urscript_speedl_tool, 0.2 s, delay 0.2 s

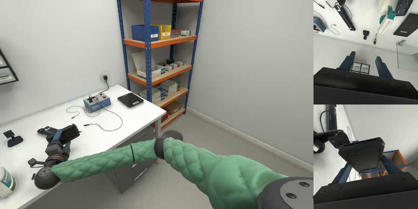R -483 542 491, -24 -3 97, -5 -100 -5, 87. L -658 295 343, -50 71 49, -70 0 -71, 60. Base. Camera 1434, 0 56 83, 100 -1 0

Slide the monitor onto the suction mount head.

speedl(in_tool([0.057, -0.056, -0.027, -0.02, -0.13, 0.02]), a=5) # right
rq_move(93) # right
speedl(in_tool([0.000, 0.000, 0.000, 0.00, 0.00, 0.00]), a=5) # left
rq_move(115) # left
set_base([0.000, 0.000, 0.00])
